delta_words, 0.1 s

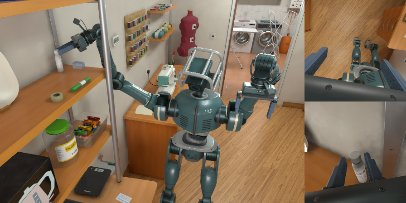R -432 298 1042, -85 34 -41, -43 1 90, 36. L 401 471 768, 0 100 0, -97 0 26, 110. Camera 1151, 0 48 88, 100 0 0

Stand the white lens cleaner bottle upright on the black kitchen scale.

R left 11 down 4 near 4 tipaway 0 L right 0
